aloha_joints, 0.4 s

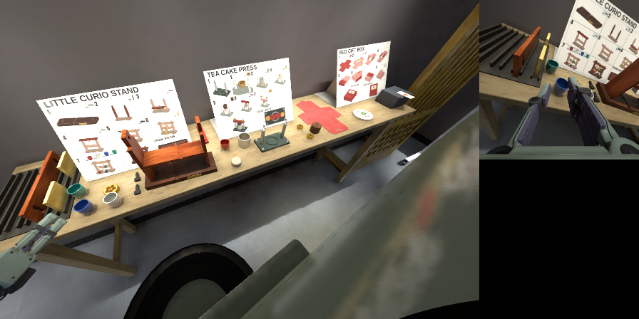R joints -115 45 63 119 87 72 7, 621 307 888, 87 -32 -38, -16 -90 40, 30. Torso joints 602. Base. Camera 221 -43 1328, 54 -36 -76, -55 -83 0
[-2.011, 0.781, 1.106, 2.073, 1.519, 1.253, 0.127, 0.25, 0.602, 0.000, 0.000, 0.000]

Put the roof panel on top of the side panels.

[-1.974, 0.591, 1.054, 1.872, 1.486, 1.060, 0.778, 0.25, 0.602, 0.000, 0.000, 0.000]
